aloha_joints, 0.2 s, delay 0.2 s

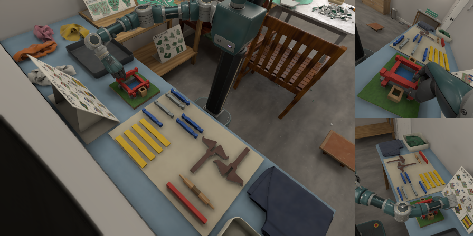R joints 79 45 -81 46 121 -96 -84, 576 -304 96, -22 1 -98, 1 100 1, 5, tips 15 32 124, 16 60 125, 6 44 72, -10 40 64, -22 39 58. Torso joints 637. Base. Camera 958 439 835, -44 -36 -82, -70 72 6
[1.376, 0.787, -1.405, 0.808, 2.115, -1.672, -1.466, 0.05, 0.015, 0.032, 0.124, 0.016, 0.060, 0.125, 0.006, 0.044, 0.072, -0.010, 0.040, 0.064, -0.022, 0.039, 0.058, 0.637, 0.000, 0.000, 0.000]

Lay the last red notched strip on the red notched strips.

[1.373, 0.779, -1.409, 0.803, 2.106, -1.673, -1.468, 0.02, 0.015, 0.034, 0.123, 0.016, 0.058, 0.125, 0.006, 0.043, 0.072, -0.010, 0.040, 0.064, -0.021, 0.039, 0.058, 0.637, 0.000, 0.000, 0.000]
